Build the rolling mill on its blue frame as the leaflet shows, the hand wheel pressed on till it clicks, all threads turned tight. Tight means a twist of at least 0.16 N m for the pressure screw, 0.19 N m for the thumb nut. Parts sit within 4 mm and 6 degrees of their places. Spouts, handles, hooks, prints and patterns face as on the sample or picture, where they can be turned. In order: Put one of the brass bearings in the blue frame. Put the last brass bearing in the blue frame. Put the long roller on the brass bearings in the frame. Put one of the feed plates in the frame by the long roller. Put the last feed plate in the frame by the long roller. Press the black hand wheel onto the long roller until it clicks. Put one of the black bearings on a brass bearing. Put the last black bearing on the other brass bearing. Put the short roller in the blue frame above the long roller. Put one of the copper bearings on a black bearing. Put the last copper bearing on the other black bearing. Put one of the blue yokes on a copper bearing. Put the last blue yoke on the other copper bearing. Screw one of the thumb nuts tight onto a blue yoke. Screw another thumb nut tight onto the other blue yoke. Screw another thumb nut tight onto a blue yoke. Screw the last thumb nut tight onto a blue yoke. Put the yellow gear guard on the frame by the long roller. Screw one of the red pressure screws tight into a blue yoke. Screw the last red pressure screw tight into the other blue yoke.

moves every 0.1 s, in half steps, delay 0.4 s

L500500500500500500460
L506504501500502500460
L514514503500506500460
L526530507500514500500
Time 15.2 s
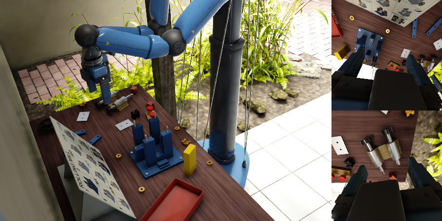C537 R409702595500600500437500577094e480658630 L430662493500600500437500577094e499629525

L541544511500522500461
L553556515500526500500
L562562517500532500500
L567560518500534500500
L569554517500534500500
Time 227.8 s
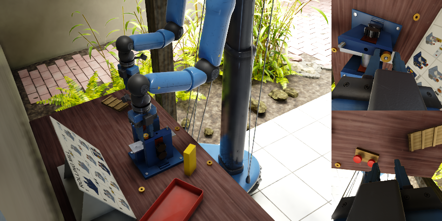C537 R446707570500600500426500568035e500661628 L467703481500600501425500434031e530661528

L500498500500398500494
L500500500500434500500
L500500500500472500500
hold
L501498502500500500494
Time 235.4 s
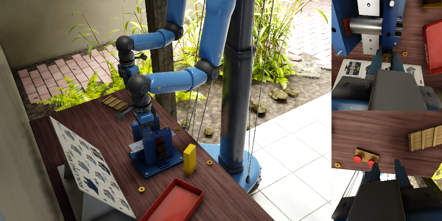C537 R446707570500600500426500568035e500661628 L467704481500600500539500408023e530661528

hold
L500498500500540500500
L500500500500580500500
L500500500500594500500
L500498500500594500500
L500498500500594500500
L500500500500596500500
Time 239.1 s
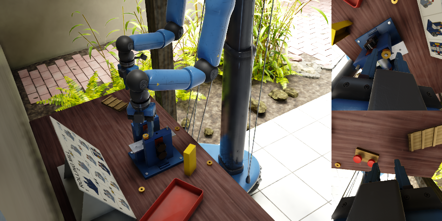C537 R446707570500600500426500568035e500661628 L467698480500600500402500519040e528661527

L484566426498486501500
L487572441498488501500
L490574456498490501500
L493574471
L498570482498498501500
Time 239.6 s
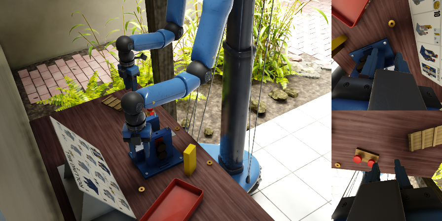C537 R446707570500600500426500568035e500661628 L463710461501600501400501506040e521657517

L499554491
L499534498
L500516500
L501504502
hold
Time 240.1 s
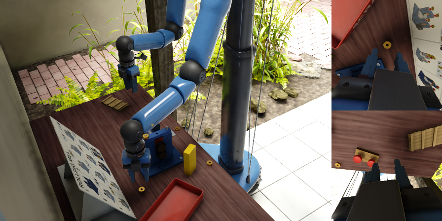C537 R446707570500600500426500568035e500661628 L461730452500600500400500500040e515652508

hold
L500510500
L500522500
L498534501
L497542499500498500500
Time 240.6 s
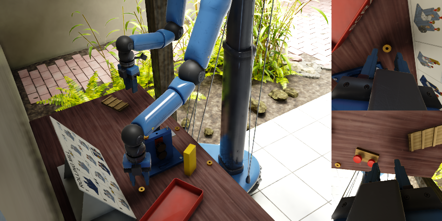C537 R446707570500600500426500568035e500661628 L461733452500600500400500500040e514651507

L499536498
L500524500
L501512502
hold
L500500500
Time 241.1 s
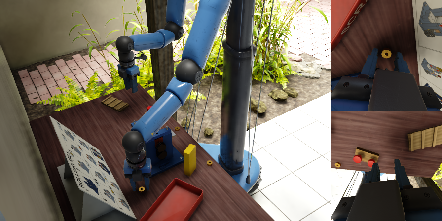C537 R446707570500600500426500568035e500661628 L460741452500600500400500500040e511649504

L500500500500500500494
hold
hold
hold
hold
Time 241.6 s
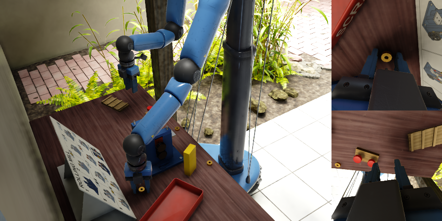C537 R446707570500600500426500568035e500661628 L460744452500600500400500500040e509647502

L500500500500500500494
hold
L500498500500500500494
hold
L501500502500500500494
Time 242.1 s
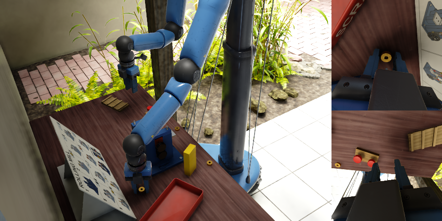C537 R446707570500600500426500568035e500661628 L460744452500600500400500500028e509647502

hold
hold
L500498500500500500504
hold
hold
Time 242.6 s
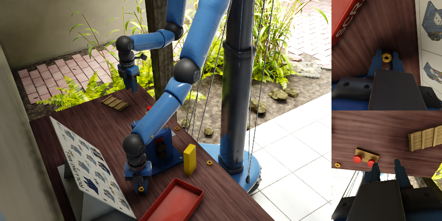C537 R446707570500600500426500568035e500661628 L460744452500600500400500500022e509647502

hold
L500488500
L498476501
L489464512500498500500
L476454526500494500500
L459444539500490500500
L447438550500488500500
L443436555500488500500
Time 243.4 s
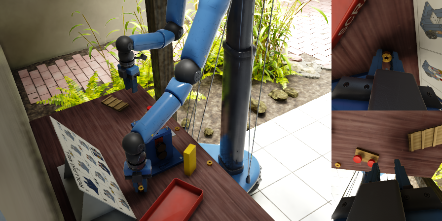C537 R446707570500600500426500568035e500661628 L460741452500600500400500500022e510648504

L441438556503488501500
L441438556503486501500
L440438557500486500500
L440438557500488500500
L440436557500488500500
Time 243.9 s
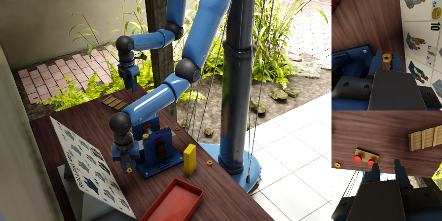C537 R446707570500600500426500568035e500661628 L449726463500600499400500490022e510652512

L439436556502486499500
L441440556502486499500
L447444550501488502500
L454452543501490502500
L468466531500492500500
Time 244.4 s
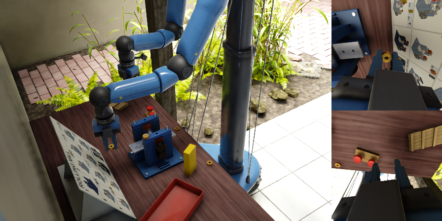C537 R446707570500600500426500568035e500661628 L432709479500600500402500478022e503649517

L480478521
L489488509
hold
L502500499
hold
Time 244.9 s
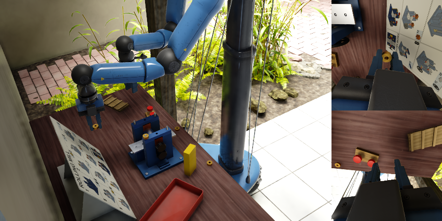C537 R446707570500600500426500568035e500661628 L419695491500600500405500468022e493644520

hold
hold
B496499503
B486495511
B472489522
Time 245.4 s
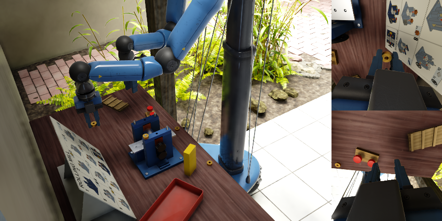C537 R446707570500600500426500568035e500661628 L418694492500600500406500467022e492644520

B459483532
L513488508499498503500 B451479538
B449478539
B452480537
B460484532
B472488524
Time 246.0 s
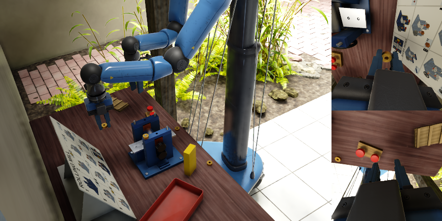C537 R456707570501600501422500563035e507661632 L432695491501600501408501462022e506644524

B486494512
hold
hold
hold
hold
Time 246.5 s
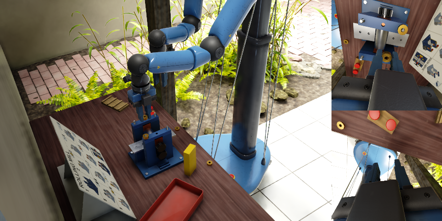C537 R482706578499600500415500553035e522661645 L468693497499600500414499449022e535644537

hold
hold
hold
hold
hold
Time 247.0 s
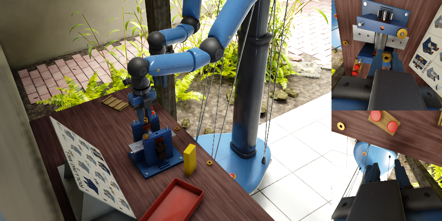C537 R480707577500600501415500552035e522661644 L467694495500600501414500449022e536644537

L497502499
L493500504
L485500510500498500500
L472502519500496500500
L460508527500494500500
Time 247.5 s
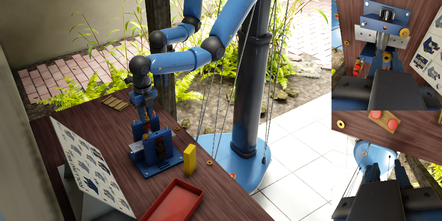C537 R481707578500600500415500552035e522661645 L468694496500600500414500449022e536644537

L453510527500494500500
L456512524500496500500
L468512517500496500500
L483510511
L493504504
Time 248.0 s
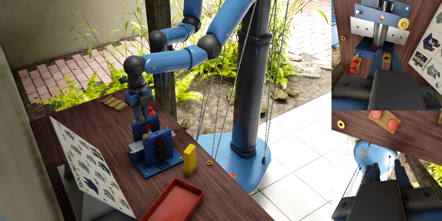C537 R481706578500600500415500552035e522661645 L462695499500600500416500446022e532641538

hold
hold
hold
L501510502498500501500
L502518503
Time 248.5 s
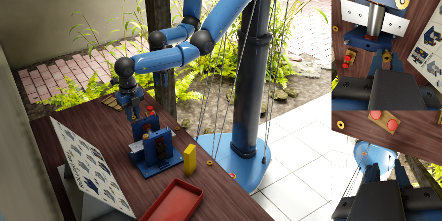C537 R481707578500600500415500552035e522661645 L455698504501600500417501444022e526637538

L502522503
L502520499
L502512499
hold
hold
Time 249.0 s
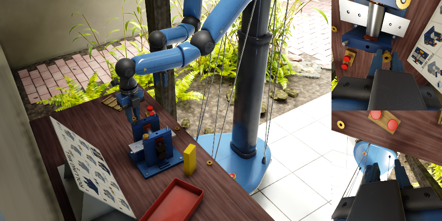C537 R481707578500600500415500552035e522661645 L455700504500600500417500444022e527638539

L500504500500544500500
L500504500500586500500
L500504500500600500500
L500504500500602500500
L500504500500602500500
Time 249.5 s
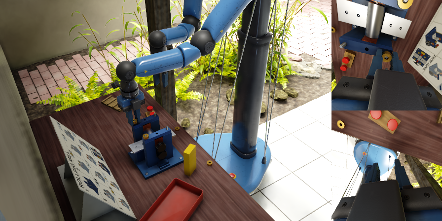C537 R481706578500600500415500552035e522661645 L455702504500600500417500444022e527637539

L500504500500602500500
L500504500498604501500
L500504500498604501500
L500504500499602498500
L500504500499602498500
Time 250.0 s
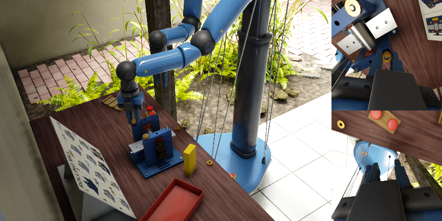C537 R481706578500600500415500552035e522661645 L455702504500600500404500529022e527637539

L500504500500602500500
L500504500500602500500
L500504500500604500500
L500504500500604500500
L500504500498602501500
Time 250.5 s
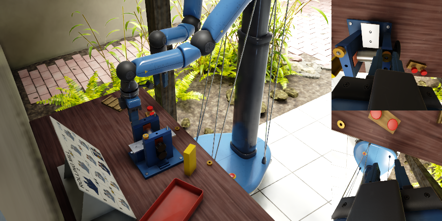C537 R481706578500600500415500552035e522661645 L455702504499600500469500595022e527637539

L500504500498602501500
L500504500500602500500
L500504500500602500500
L500504500498604501500
L500504500498604501500
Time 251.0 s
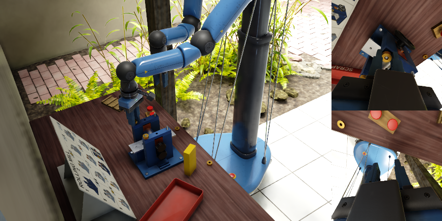C537 R481706578500600500415500552035e522661645 L455702504499600500560500580022e527637539

L500504500500602500500
L500504500500596500510
L500504500500570500509
L500504500500536500500
L500504500500510500500
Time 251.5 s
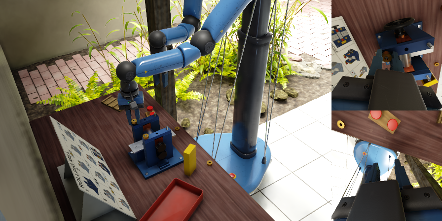C537 R481706578500600500415500552035e522661645 L455702504500600500600500496022e527637539

L500504500500488500500
L499500498500448500500
L500498500500410500500
L500496500500394500500
L501498502500390500500
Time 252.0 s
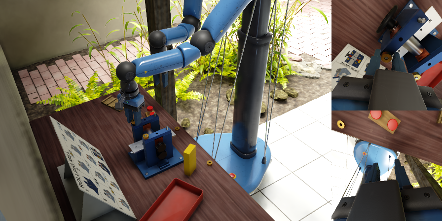C537 R481707578500600500415500552035e522661645 L455703504500600500585500447031e527637539

L500498500500390500500
L500500500500390500500
L500500500500390500500
L501500502500390500500
L500498500500390500500
